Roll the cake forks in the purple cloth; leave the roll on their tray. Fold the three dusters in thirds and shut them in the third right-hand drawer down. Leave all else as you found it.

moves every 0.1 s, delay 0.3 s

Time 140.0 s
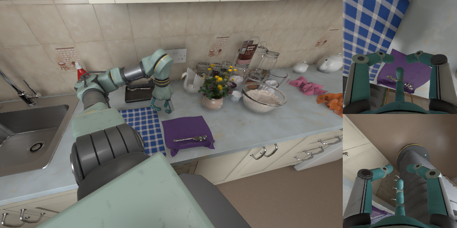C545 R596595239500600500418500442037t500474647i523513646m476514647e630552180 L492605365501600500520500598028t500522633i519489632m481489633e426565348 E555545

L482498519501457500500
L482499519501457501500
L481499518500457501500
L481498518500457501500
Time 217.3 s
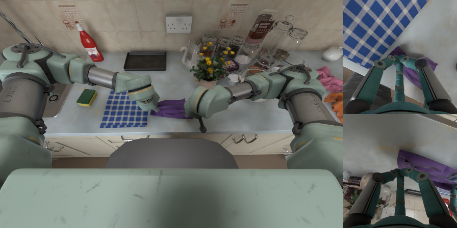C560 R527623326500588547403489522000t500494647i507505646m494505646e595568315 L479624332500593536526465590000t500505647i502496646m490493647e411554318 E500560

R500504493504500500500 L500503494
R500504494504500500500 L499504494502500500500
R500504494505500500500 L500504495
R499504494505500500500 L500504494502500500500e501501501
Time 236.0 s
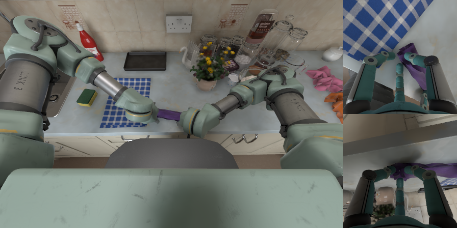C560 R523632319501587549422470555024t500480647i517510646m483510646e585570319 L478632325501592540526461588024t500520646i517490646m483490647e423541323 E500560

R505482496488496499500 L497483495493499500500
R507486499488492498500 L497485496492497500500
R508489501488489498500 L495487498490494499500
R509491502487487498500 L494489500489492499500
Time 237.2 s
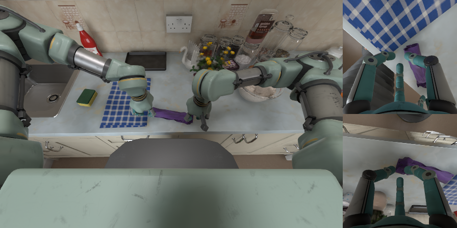C560 R530620318499600508406497533024t500480647i517510646m483510646e600557315 L473620323499600507507493600024t500520646i517490646m483490647e410532317 E500560

R501498499498497500500
hold
hold
hold
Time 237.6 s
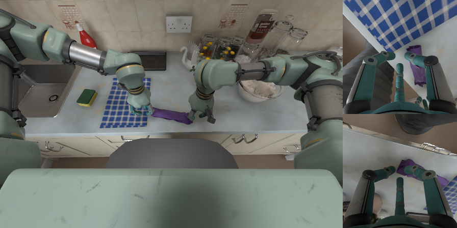C560 R531619318500600500403500526024t500480647i517510646m483510646e601556314 L472619323500600500501500600024t500520646i517490646m483490647e408532316 E500560

R498499500500504499500t500496500i504502500m496502500 L499499499t500505500i504498500m496498500
R496499501500507499500t500488500i511506500m489506500 L497499500t500513500i512494500m488493500
R492499503501512499500t500480500i518510500m482510500 L494499500t500521500i518490500m482490500
R489499503501516500500t500476500i521512500m479512500 L491498500500501500500t500520500i518490500m482490500
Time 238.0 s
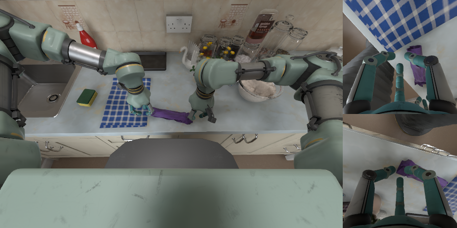C560 R531619318500600500403500526025t500479647i517510646m482511647e601556315 L472619323500600500501500600026t500521646i518489646m482490647e408532316 E500560

R487498504501519500500 L490498500e494496496
R487498504500519500500 L490498500500502500500t500505500
R488499504500519500500 L491498500
R488499504500519500500 L491498500
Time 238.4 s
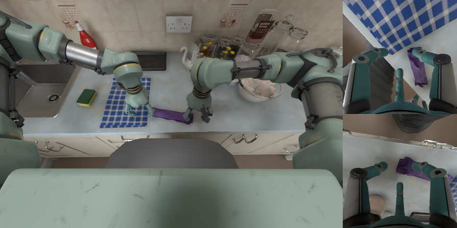C560 R528619319501600500409500542073t500454647i538522647m462522647e598555317 L469618323500600500502500600069t500544646i536479646m464479647e406531314 E500560

R488499504500519500500 L491497500500501500500
R487498504500519500500 L490498500
R488499503500519500500 L490498500
R488499504500519500500 L491498500500501500500
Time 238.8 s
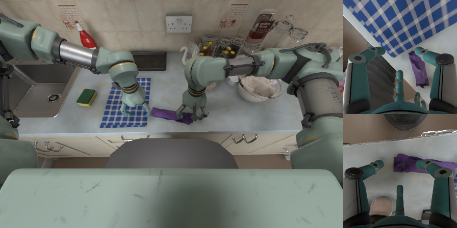C560 R523619321501600500423501564079t500452647i541524646m459524646e593552319 L466618323500600500504500600073t500545646i539478646m461478647e403530313 E500560

R488499504500519500500e489501504 L491498500
R488499504501519500500e489501504 L491497500501502500500
R488501502501519500500e488502504 L491498500
R487503502501519500500e487498505 L491498500
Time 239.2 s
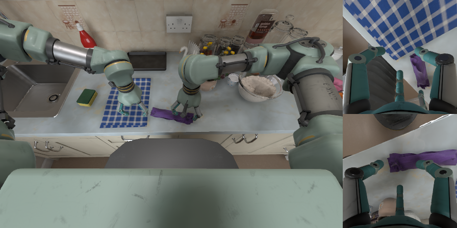C560 R520619323501600499438501578080t500452647i541524646m459524646e589551321 L463618324500600500505500600073t500545646i539478646m461478647e400530311 E500560

R487503501500519500500e485498505 L492498499500501500500
R487502502500519501500e487499504 L491497500
R487502502500519501500 L491497500500501500500
R488503502500519500500 L491498500500501500500
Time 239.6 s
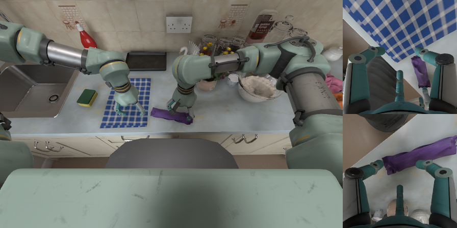C560 R515620324501600500457501591080t500452647i541524646m459524646e584550323 L459618324500600500506500600073t500545646i539478646m461478647e397529309 E500560

R488504502500519500500 L492498500
R488503502500519500500 L492498500500501500500
R487503502500519501500 L491498500500501500500
R487503502501519500500 L491498500500502500500
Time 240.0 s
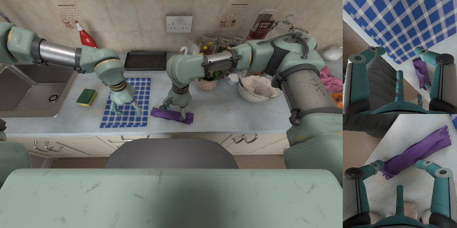C560 R511621325501600499479501598080t500452647i541524646m459524646e579549324 L456617325500600500507500600073t500545646i539478646m461478647e395529307 E500560

R487503502501519500500 L491497500
R488503502500519500500 L492497500
R490502501500516500500 L493497500
R493502500500512500500e492505501 L495498500500501500500
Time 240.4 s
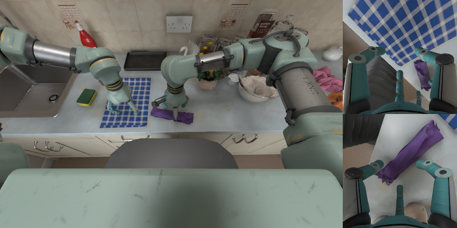C560 R506623326501600499502500600080t500452647i541524646m459524646e574548325 L453617325500600500509500600073t500545646i539478646m461478647e392529304 E500560

R496500500
R499499499500503501500
hold
hold
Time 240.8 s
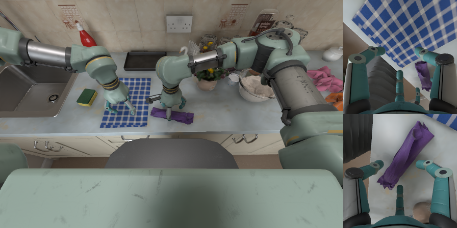C560 R503624327501600499519501598080t500452647i541524646m459524646e571549326 L451616325500600500510500599073t500545646i539478646m461478647e391528303 E500560

R501499499
hold
hold
R501499499
R502499499 L502498499
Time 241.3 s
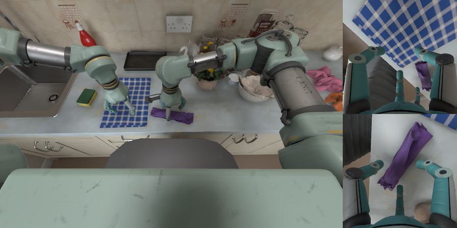C560 R503624327500600499519501598080t500452647i541524646m459524646e571549325 L451616325500600500510500599073t500545646i539478646m461478647e390528303 E500560

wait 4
R501500499 L501499498
R501501499
R501503499
R501504498
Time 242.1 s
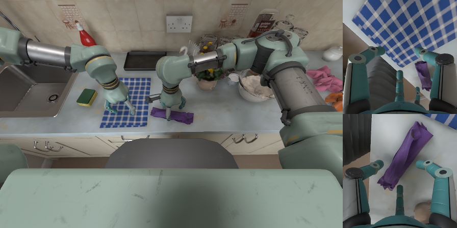C560 R503624327500600499519501598080t500452647i541524646m459524646e571549325 L451616325500600500510500599073t500545646i539478646m461478647e391528303 E500560

R501505498
R501506498
R500506498
R500506498
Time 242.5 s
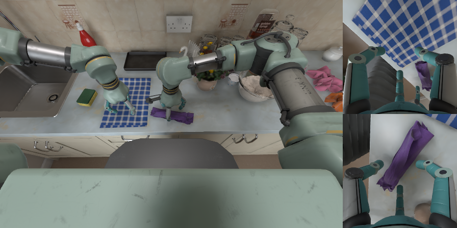C560 R503625327500600499519501598080t500452647i541524646m459524646e571550325 L451616325500600500510500599073t500545646i539478646m461478647e391528303 E500560

R501506498
R501506498
R501506498
R500504496
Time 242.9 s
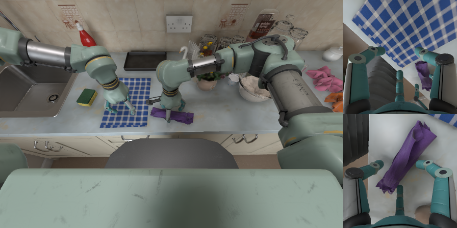C560 R503628327500600499519501598080t500452647i541524646m459524646e571552325 L451616325500600500510500599073t500545646i539478646m461478647e391528303 E500560

R500503494
R500501492
R500500492
R499499492
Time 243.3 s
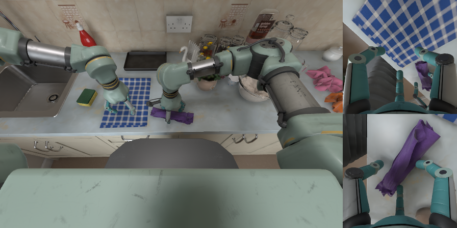C560 R502630326500600499519501598080t500452647i541524646m459524646e570554325 L451616325500600500510500599073t500545646i539478646m461478647e391528303 E500560

R499499492
R499499492
R500499492
R500499492
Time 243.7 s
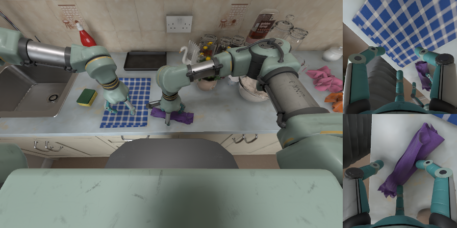C560 R502630323500600499519501598080t500452647i541524646m459524646e570554325 L451616325500600500510500599073t500545646i539478646m461478647e391528303 E500560

R500500492
R500500492
R500500492
R500500492
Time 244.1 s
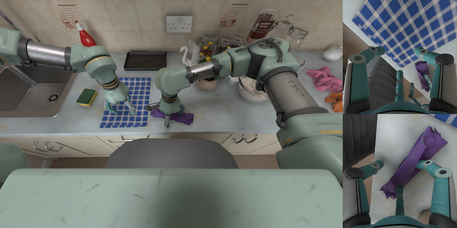C560 R501631321500600499519501598080t500452647i541524646m459524646e569554325 L451616325500600500510500599073t500545646i539478646m461478647e391528303 E500560

R500500492
R499500492
R499500491
R499500492
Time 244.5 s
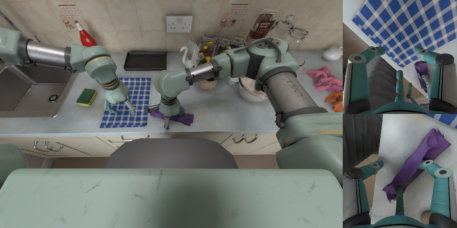C560 R501631319500600499519501598080t500452647i541524646m459524646e569554325 L451616325500600500510500599073t500545646i539478646m461478647e391528303 E500560

R500501492
R500501492
R500501492
R500501492
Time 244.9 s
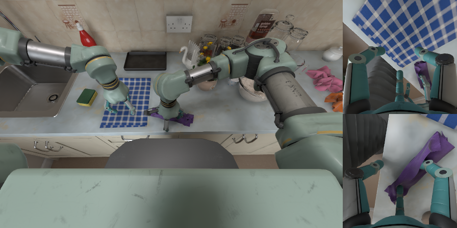C560 R501631316500600499519501598080t500452647i541524646m459524646e568554325 L451616325500600500510500599073t500545646i539478646m461478647e391528303 E500560

R500501492
R500501492
R499501492
R499501493
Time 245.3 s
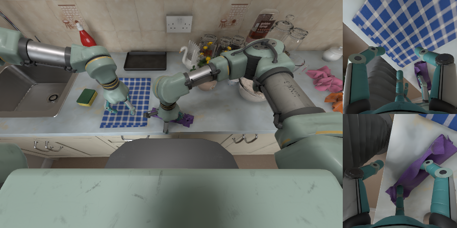C560 R500632314500600499519501598080t500452647i541524646m459524646e567555325 L451616325500600500510500599073t500545646i539478646m461478647e391528303 E500560

R500501493
R500501493
R500501493
hold
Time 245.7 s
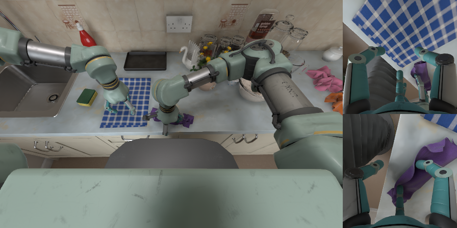C560 R500633312500600499519501598080t500452647i541524646m459524646e566555326 L451616325500600500510500599073t500545646i539478646m461478647e391528303 E500560

hold
hold
hold
hold
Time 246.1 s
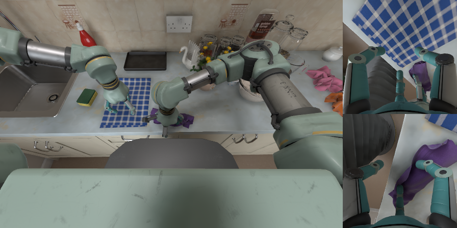C560 R499634310500600499519501598080t500452647i541524646m459524646e565555326 L451616325500600500510500599073t500545646i539478646m461478647e391528303 E500560

hold
R502499498
R503499496
R504499493e502504499
R504499491e502504499
R505499490e503504499
R506499490
R507500490 L501499499
R507499490
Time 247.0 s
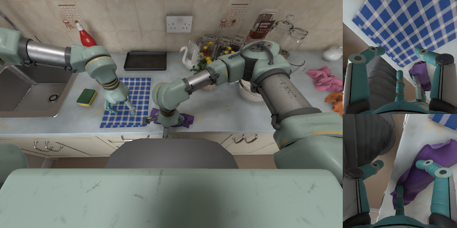C560 R501634308500600499519501598080t500452647i541524646m459524646e566556325 L451616325500600500510500599073t500545646i539478646m461478647e391528303 E500560

R507499491
R507498491
R507496492
R506494493
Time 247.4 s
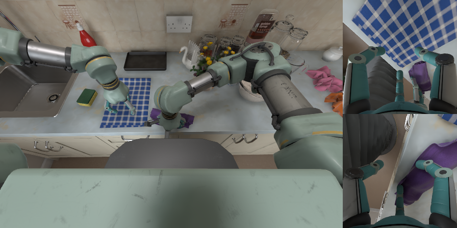C560 R503634305500600499519501598080t500452647i541524646m459524646e567556325 L451616325500600500510500599073t500545646i539478646m461478647e391528303 E500560

R504492494
R503491495
R503490495
R503490495
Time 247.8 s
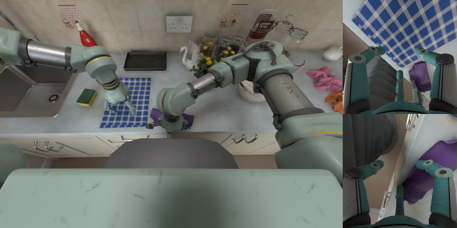C560 R504633303500600499519501598080t500452647i541524646m459524646e568555325 L451616325500600500510500599073t500545646i539478646m461478647e391528303 E500560

R504491496
R503493496
R502495497
hold
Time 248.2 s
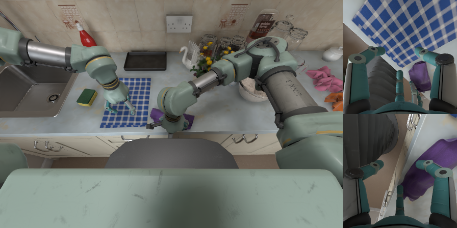C560 R505630302500600499519501598080t500452647i541524646m459524646e568552326 L451616325500600500510500599073t500545646i539478646m461478647e391528303 E500560

hold
R501499499
hold
R502499499
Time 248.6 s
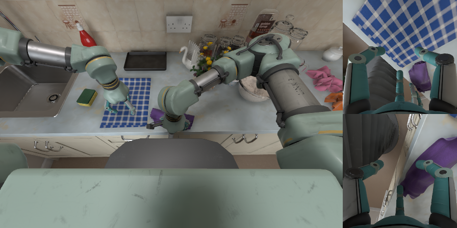C560 R505628301500600499519501598080t500452647i541524646m459524646e568551326 L451616325500600500510500599073t500545646i539478646m461478647e391528303 E500560

R506496500500497500500
R510493502501494500500
R517488505501490500500
R522484507501488500500e527491496
R526482508500486500500e533491494
R527482507500485500500e535491493
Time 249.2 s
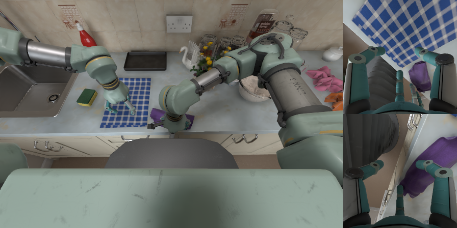C560 R508627302500600500514500599080t500452647i541524646m459524646e571550325 L451616325500600500510500599073t500545646i539478646m461478647e391528303 E500560

R528484506501484500500e534491492
R529486505501483500500e534494490 Le501499501
R530489504500483500500
R531489503500483500500
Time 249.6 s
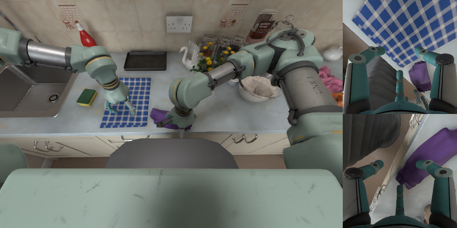C560 R517621305500600500496500600080t500452647i541524646m459524646e582546323 L451616325500600500510500599073t500545646i539478646m461478647e390528303 E500560

R532493502500483500500
R532493501500483500500
R532492502500483500500
R530492502500483499500
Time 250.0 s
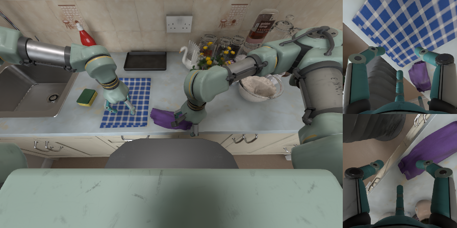C560 R526618307500600500478500598080t500452647i541524646m459524646e595545319 L451616325500600500510500599073t500545646i539478646m461478647e391528303 E500560

R526493501500485499500
R520495500500489499500
R512497500500494500500
R505498500500497500500
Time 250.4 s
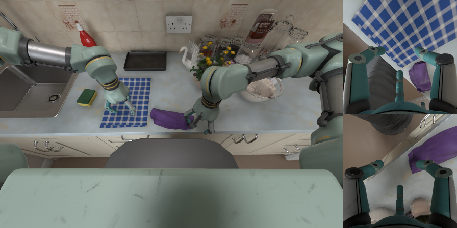C560 R537616308500600500458500591080t500452647i541524646m459524646e606544313 L451616325500600500510500599073t500545646i539478646m461478647e390528303 E500560

hold
hold
hold
R500499498
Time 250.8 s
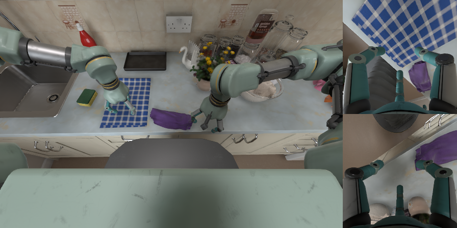C560 R541615308500600500451500587080t500452647i541524646m459524646e610544311 L451616326500600500510500599073t500545646i539478646m461478647e390528303 E500560

hold
R500499499500498500500t500508500i493496500m507496500
R498499500500495500500t500512500i490494500m510494500
R495499500500489500500t500512500i490494500m510494500e495507503
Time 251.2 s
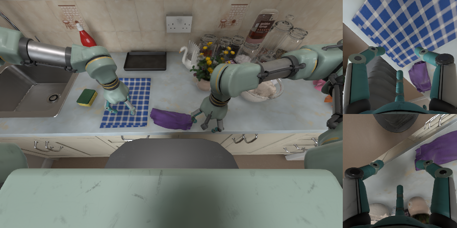C560 R541615308500600500451500587079t500452647i541524646m459524646e609544311 L451616325500600500510500599073t500545646i539478646m461478647e391528303 E500560

R493500500500484500500t500513500i490494500m510494500
R492500501500480500500t500511500i490494500m510494500
R491500501500478500500t500505499i495497499m505497499
R491500501501477500500t500503500i498499500m502499500
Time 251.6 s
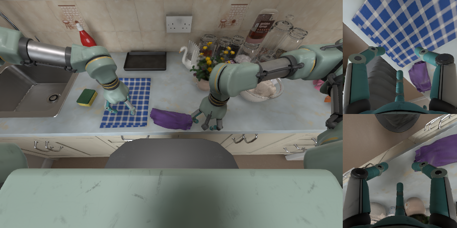C560 R539615308500600500442500582054t500466647i531518647m469518647e608545311 L451616326500600500510500599073t500545646i539478646m461478647e390528303 E500560

R491500501501477500500t500504499i497498499m503498499
R491500501501478500500t500510497i490494496m510494496
R491500501500478500500t500502500i499499500m501499500
R491500501500478500500t500505498i493496498m507496498
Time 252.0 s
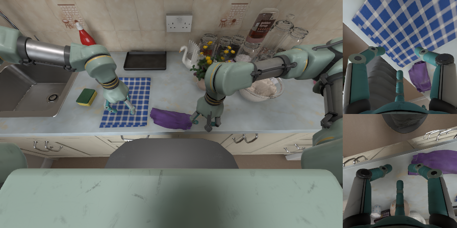C560 R536615309500600501420500560038t500474646i524514646m476514646e605546313 L451615325500600500510500599073t500545646i539478646m461478647e390527303 E500560

R491500501500478500500t500495501i503502502m497502502
R491500501500478500500t500496501
R491500501500478500500m496502502e494512503
R491500502500478500500e492512503
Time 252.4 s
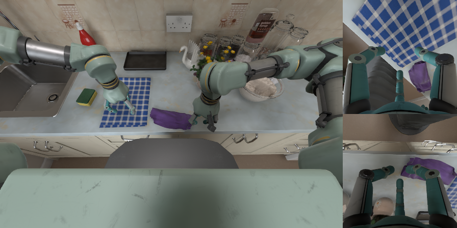C560 R533615310500600500409500540028t500478645i519511645m481511645e602548315 L451616325500600500510500599073t500545646i539478646m461478647e390527303 E500560

R489500502500477500500
R488501502500477500500
R487502502500478500500
R487501503500478500500
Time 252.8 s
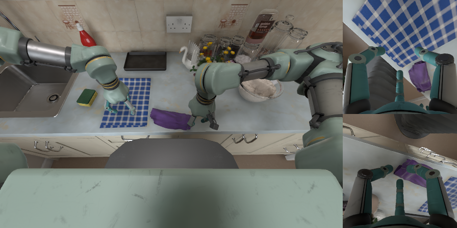C560 R529617311500600500401500511036t500474646i522513646m477513647e599552316 L451617325500600500510500599073t500545646i539478646m461478647e391528303 E500560

R486501503500478500500
R487501504500478500500
R487502503500478501500
R488502503500478501500
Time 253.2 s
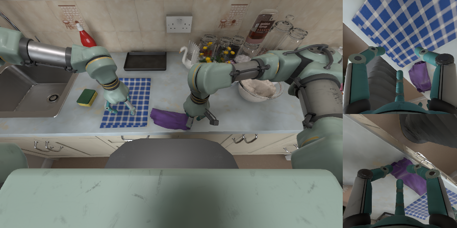C560 R524617312500600500401500484036t500474646i522513646m477513647e594554318 L451617325500600500510500599073t500545646i539478646m461478647e391528303 E500560

R487501503500477500500
R487501503501478500500e486513503
R487501503501478500500
R487502502500478500500
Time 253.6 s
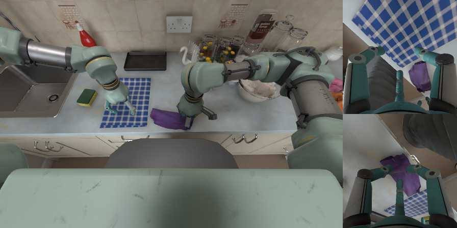C560 R520618314500600499408499461036t500474646i522513646m477513647e590557320 L451617325500600500510500599073t500545646i539478646m461478647e391528303 E500560

R487501503500478500500
R487501503500478500500
R487501503500478500500
R487501503500477500500
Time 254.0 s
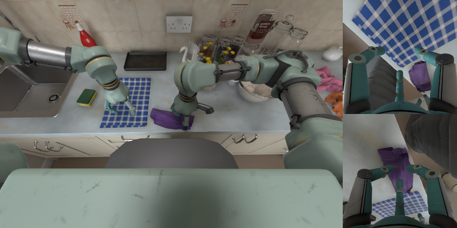C560 R515619315500600499424500435036t500474646i522513646m477513647e585560321 L451616325500600500510500599073t500545646i539478646m461478647e391528303 E500560

R487501503500477501500
R488504503501478501500
R488507503501478501500e488519498
R488510504501478500500
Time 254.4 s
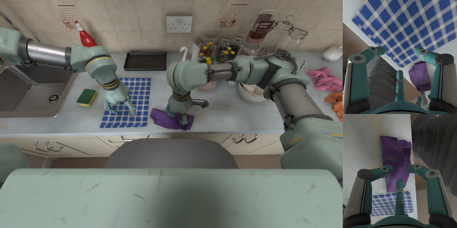C560 R510620317500600499444499417036t500474646i522513646m477513647e580563322 L451616325500600500510500599073t500545646i539478646m461478647e391528303 E500560

R487511503500478500500
R489510503500480500500
R491509502500483500500
R495505502500489500500
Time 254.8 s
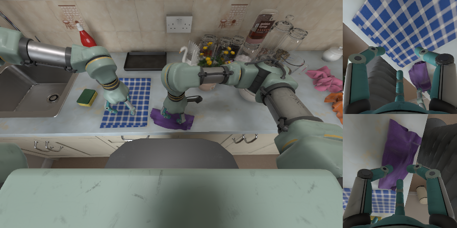C560 R506623318500600500465500406036t500474646i522513646m477513647e576569321 L451617325500600500510500599073t500545646i539478646m461478647e391528303 E500560

R498502500500494500500
hold
hold
hold
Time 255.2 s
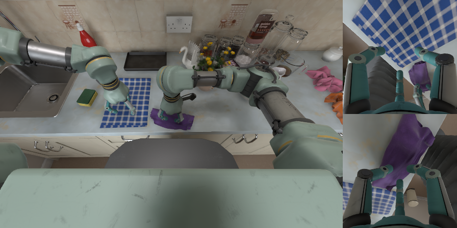C560 R504626319500600499480499402036t500474646i522513646m477513647e573572321 L451617325500600500510500599073t500545646i539478646m461478647e391528303 E500560

Rt500491500
Rt500486502
Rt500486502
Rt500486501
R501499499t500486500
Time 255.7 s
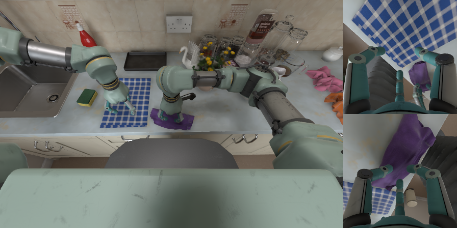C560 R503626319500600499481499402041t500466647i522513646m477513647e573572321 L451617325500600500510500599073t500545646i539478646m461478647e391528303 E500560

Rt500486500
Rt500486499
Rt500487498
Rt500491499
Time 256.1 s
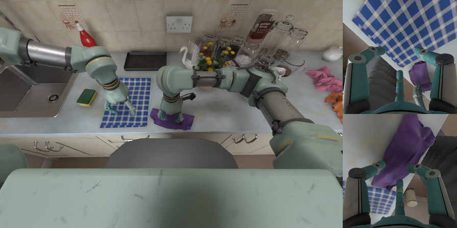C560 R503626319500600499481499402051t500451648i522513646m477513647e573572321 L451617325500600500510500599073t500545646i539478646m461478647e391528303 E500560

hold
hold
hold
R501500499
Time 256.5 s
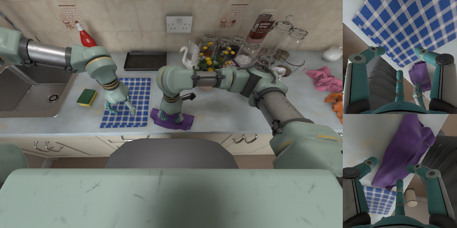C560 R503626319500600499481499402062t500435647i522513646m477513647e573572321 L451617325500600500510500599073t500545646i539478646m461478647e391528303 E500560

R501502499
R501505498
R501506498501500500500
R501506498
R501506498
R500506498
